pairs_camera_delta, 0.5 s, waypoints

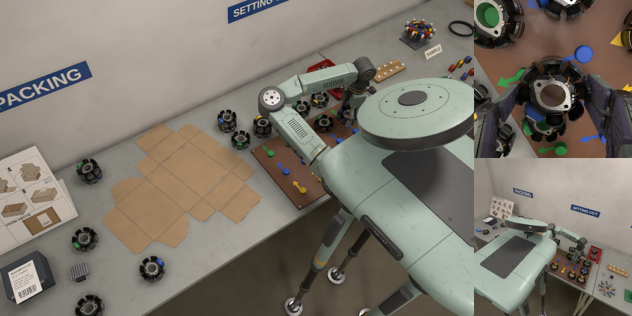R 460 -180 1522, 0 57 82, 21 80 -56, 82. Base. Camera 1225, 0 -58 -82

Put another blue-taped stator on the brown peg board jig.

position x=+46 y=+35 z=-17 rotation rx=+0.1 ry=+15.6 rz=+22.0 grip=-10 | base forward=+0 left=+0 turn_left=+0.0
